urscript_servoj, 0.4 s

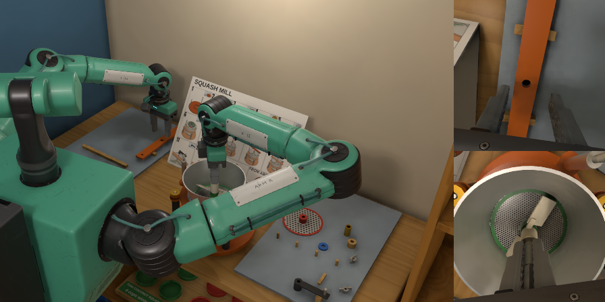R joints 112 47 -104 121 -76 84 130, 477 -187 180, -1 0 -100, -85 -53 1, 9. L joints 102 16 -123 60 -64 71 27, 756 149 66, 0 0 -100, 15 99 0, 46. Torso joints 621. Base. Camera -575 -683 1108, 74 33 -58, 42 -91 3
servoj([1.9508, 0.8233, -1.8163, 2.1148, -1.3314, 1.4744, 2.2620]) # right
rq_move(234) # right
servoj([1.7733, 0.2750, -2.1478, 1.0386, -1.1256, 1.2368, 0.4774]) # left
rq_move(147) # left
set_torso([0.621])
set_base([0.000, 0.000, 0.0000])

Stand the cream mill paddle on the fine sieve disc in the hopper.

servoj([1.9356, 0.8259, -1.8268, 2.1291, -1.3640, 1.4570, 2.2830]) # right
rq_move(254) # right
